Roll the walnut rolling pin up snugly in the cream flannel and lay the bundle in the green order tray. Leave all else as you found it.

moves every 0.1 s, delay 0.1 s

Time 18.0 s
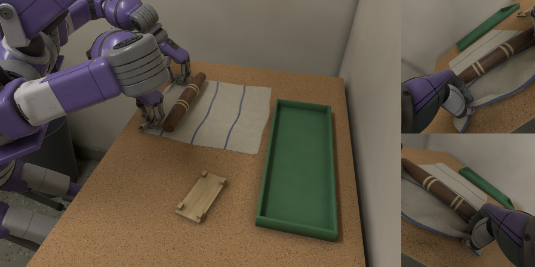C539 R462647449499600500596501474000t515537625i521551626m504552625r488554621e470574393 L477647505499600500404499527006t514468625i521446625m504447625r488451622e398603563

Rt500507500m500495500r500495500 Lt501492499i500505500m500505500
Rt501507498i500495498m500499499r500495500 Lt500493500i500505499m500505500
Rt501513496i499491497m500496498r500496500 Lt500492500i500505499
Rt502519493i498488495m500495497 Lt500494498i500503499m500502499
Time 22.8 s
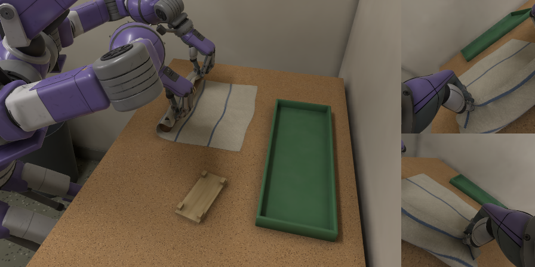C539 R483636445500600500596500474000t514538625i520550626m504549625r488547621e468572378 L498636499500600500403500526000t514462626i521450625m504452626r488453622e419601555

hold
R501499500t502517494i500489496r500501500 L501499499m500506497
Rt501502499i501504501m500510502r498514504 L502499499t502489496i500502499m499498499r499493501
R503499500t500472502i502533503m499537504r497536505 L503499499t501506499i500487501m499487500r499483501
R503499499t501452499i501548501m500549502r499552501 L503499499t501518499i500476500m500477501r499475500
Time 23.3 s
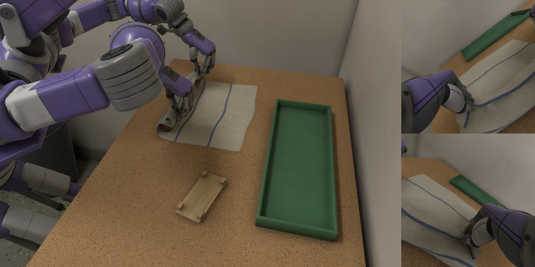C539 R484636445500600500596500474008t514535626i522555627m503560628r486561625e468572378 L498636499500600500403500526000t514462625i521448626m503448626r487446623e420601555

R504499499t501453497i499550497m501545497r501544497 L504498499t501521499i499477500m501476499r500481500
R504498499i499531495m501525496r503526495 L504498499t500516500i500483499m501484499r501491499
R504498499i499516496m501512497r502511497 L503498499t500506500i500494500m500493499r501494499
R504498499m500504499 L503498499i500498499
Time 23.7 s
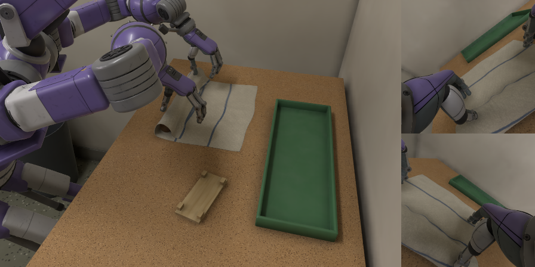C539 R485635444500600500596500474096t515489623i521602625m504605626r487605622e468572377 L500635498500600500403500526042t515482625i521425626m504425625r487428622e421601554

R504499499 L504498499500501500500
R504498499 L504498499
R504495499 L504496499
R504491499 L505492499
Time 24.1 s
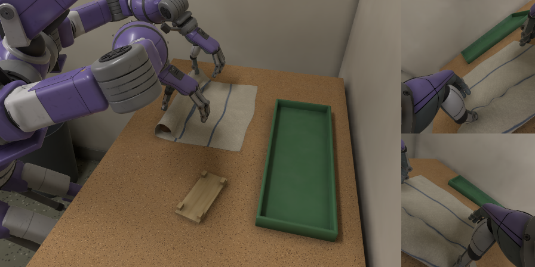C539 R487634444500600500596500474096t515488623i521606624m504606625r488607622e467572376 L501634498500600500404500527042t515482625i521425625m504425625r487424621e423601553

R504486499 L505485500
R503481503499500498500 L504479503
R493485516498500493500 L497477514
R480493531497500488500 L489478529e479490512
